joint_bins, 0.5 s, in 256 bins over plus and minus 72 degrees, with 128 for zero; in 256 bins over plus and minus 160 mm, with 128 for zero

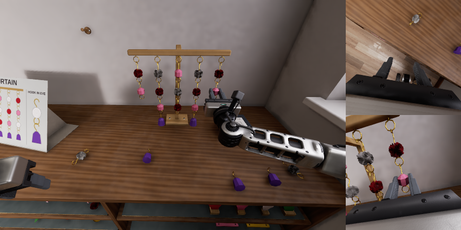R joints 34 62 -52 118 -38 -68 -84, 545 -342 1011, 93 -32 17, -32 -95 -1, 26. L joints 65 67 -59 136 71 -93 -116, 377 241 931, 34 0 -94, 1 -100 0, 56. Torso joints 359. Base. Head -18 35. Camera 124 -27 1249, 78 -25 -58, -31 -95 0

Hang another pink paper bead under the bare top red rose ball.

128 128 128 128 128 128 128 116 128 128 128 128 128 128 128 129 128 128 128 128 128 128
